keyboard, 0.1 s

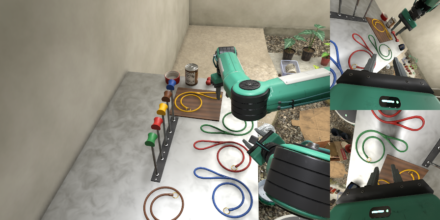R 215 785 900, 2 100 -6, -95 0 -30, 36. L 270 743 612, -19 44 88, 75 -52 42, 50. Camera 942, -5 69 72, 100 7 0

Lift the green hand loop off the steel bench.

R> a4 f10 s5 q4 x4 L> a2 f11 w12 i2 q1 l3 x3
